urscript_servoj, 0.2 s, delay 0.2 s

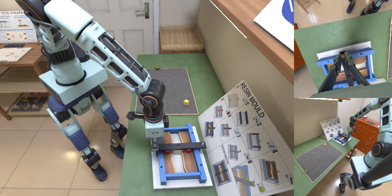R joints 18 44 29 99 -29 44 -19, 547 29 109, 2 0 -100, -69 72 -1, 14. Torso joints 405. Base. Camera 765 -233 709, -49 52 -70, 76 65 -4
servoj([0.3126, 0.7659, 0.5007, 1.7289, -0.5058, 0.7619, -0.3295])
rq_move(229)
set_torso([0.405])
set_base([0.000, 0.000, 0.0000])

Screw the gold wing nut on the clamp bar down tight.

servoj([0.1604, 0.7256, 0.2956, 1.7253, -0.2982, 0.7225, 0.3390])
rq_move(240)
